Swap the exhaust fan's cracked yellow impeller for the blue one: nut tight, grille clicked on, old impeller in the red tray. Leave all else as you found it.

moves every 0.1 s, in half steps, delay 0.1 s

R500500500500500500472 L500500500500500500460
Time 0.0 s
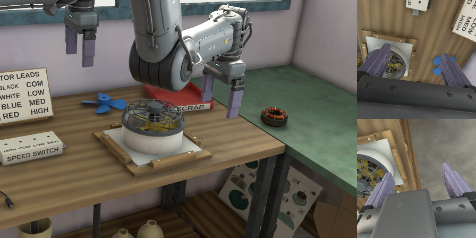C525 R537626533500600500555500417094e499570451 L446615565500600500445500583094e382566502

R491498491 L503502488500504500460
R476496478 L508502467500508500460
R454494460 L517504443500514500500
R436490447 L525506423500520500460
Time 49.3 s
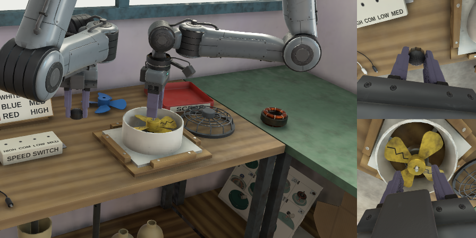C525 R498650567500600500519500598056e588591559 L449641534500600500598500518030e443582454

R500534500
R500528500
R500516500
hold
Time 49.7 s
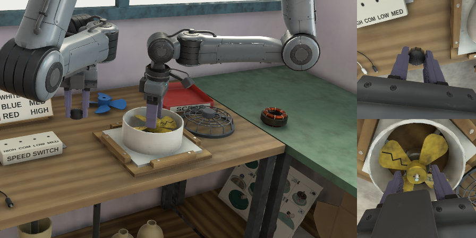C525 R498657567500600500519500598056e588591561 L449641534500600500598500518030e443582454

hold
R500500500500500500460
R500500500500500500460
R500500500500500500460
hold
R500500500500500500460
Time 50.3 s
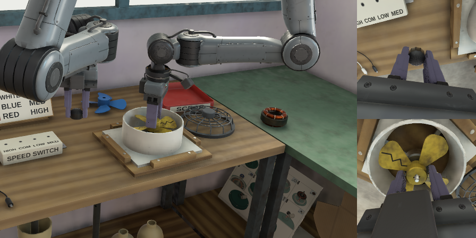C525 R498657567500600500519500598040e588591561 L449641534500600500598500518030e443582454

R500500500500500500490
R500500500500500500490
R500500500500500500490
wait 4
R500480500
R500460500
R499450498
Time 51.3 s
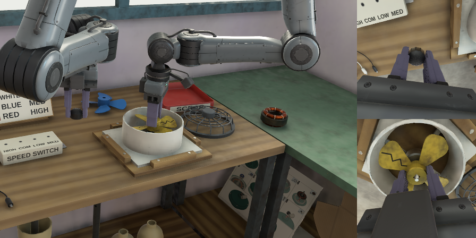C525 R498656567500600500519500598039e588591561 L449641534500600500598500518030e443582454

R501446502
R504448522500504500500
R508456545500510500500
R515476573500516500500
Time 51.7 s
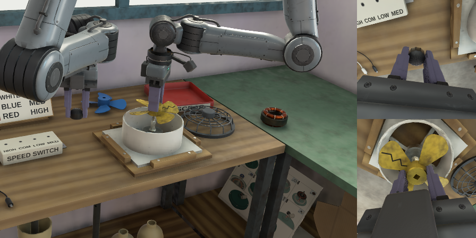C525 R498644569500600500520500598039e588591557 L449641534500600500598500518030e443582454

R520494594500520500500
R522502602502520499500
R522504602502520499500
R521504605502522499500
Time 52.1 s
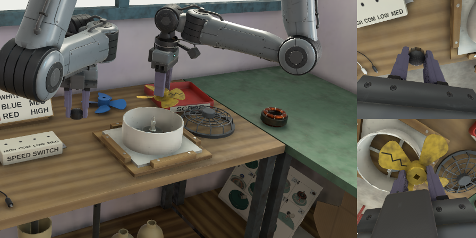C525 R503641588500600500533501594039e585591550 L450641534500600500598500518030e443582454

R521504605502522499500
R521502605502522499500
R521502605500522500500
R521504605500520500500
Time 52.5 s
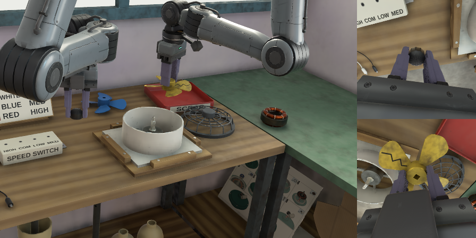C525 R507642611500600500549500587039e575593550 L450641534500600500598500518030e443582454

R520502603502520499500
R521502605502522499500
R521504605502522499500
R519514601502522499500
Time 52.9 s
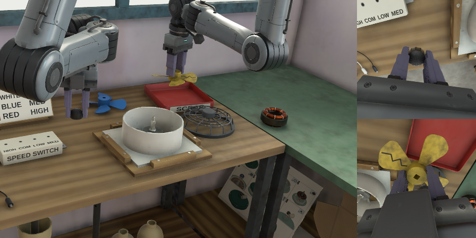C525 R512643634500600499562501578039e564594560 L450641534500600500598500518030e443582454

R520528594502522499500
R516550572500516500500
R510568544
R504562518502502499500
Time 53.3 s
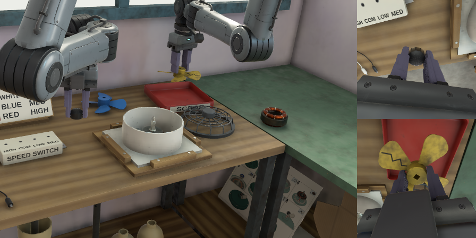C525 R517649654500600499573500568039e558594574 L450641534500600500598500518030e443582454

R502544504
R500524500
hold
hold
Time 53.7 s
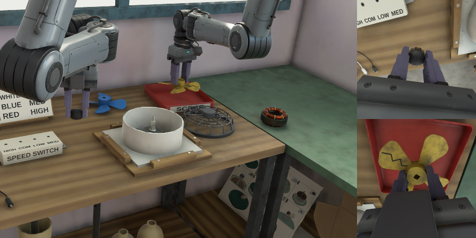C525 R517659657501600500574500567039e558593577 L449641534500600500598500518030e443582454

R500500500
R500504500
R501516497
R500530496
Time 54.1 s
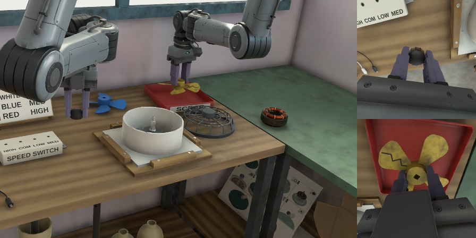C525 R517660657500600500574500567039e558593577 L449641534500600500598500518030e443582454

R502538495
R500536496
R499528498501500502500
R500520500
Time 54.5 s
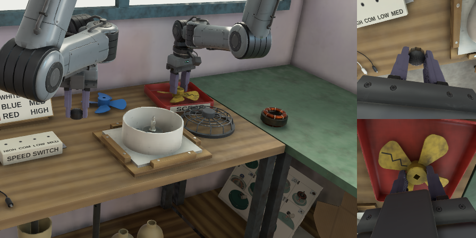C525 R517668656500600500574500567039e558593577 L450641534500600500598500518030e443582454

R500512500
hold
hold
hold
R500500500
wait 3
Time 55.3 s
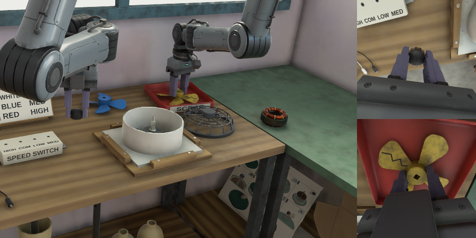C525 R517670656500600500574500567039e557593577 L449641534500600500598500518030e443582454

R500500500500500500517
hold
hold
hold
hold
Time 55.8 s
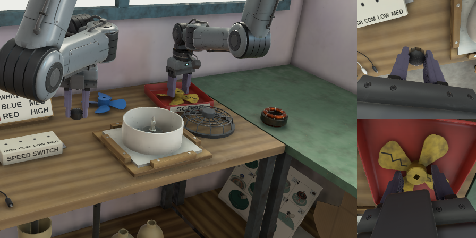C525 R517670656500600500574500567056e557593577 L449641534500600500598500518030e443582454

hold
R500494500
R502476499
R496456495
R482436491
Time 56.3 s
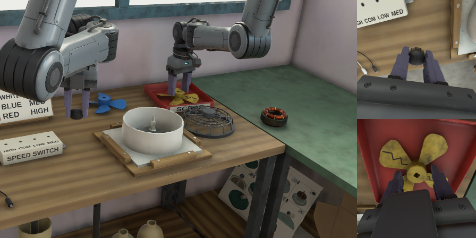C525 R517669656500600500574500567056e558593577 L449641534500600500598500518030e443582454

R459436484500498500504
R431464471499496498500
R413488462499496498500
R407500458500496500500
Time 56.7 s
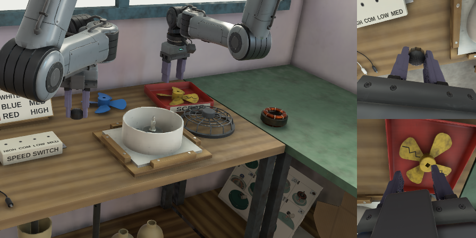C525 R511656653500600501573500568056e556593575 L450641534500600500598500518030e443582454

R406502461501494502500
R406502461498494501500
R405502459498496501500
R405502459500496500500
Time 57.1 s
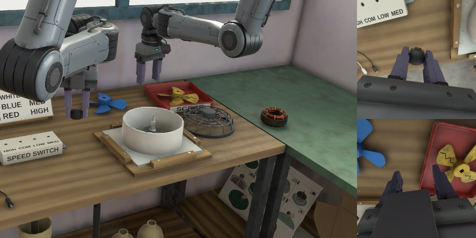C525 R490656644500600500570500571060e550592578 L450641534500600500598500518030e443582454

R407502458500496500500
R408502460501496502500
R411508462501494502500
R425524467
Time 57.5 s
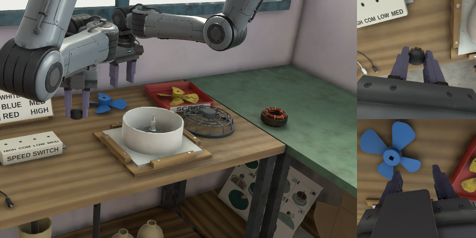C525 R467657633500600500568500573060e539589580 L449641534500600500598500518030e443582454

R444538476498498501500
R472540487
R492530497
R502516499
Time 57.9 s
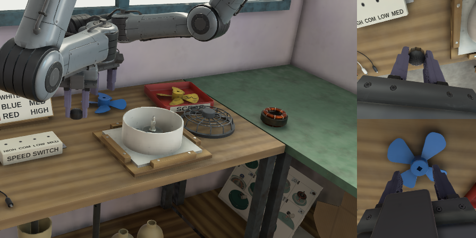C525 R454663628500600500566500575060e528584583 L449641534500600500598500518030e443582454

R500504500
hold
hold
hold
R508508503
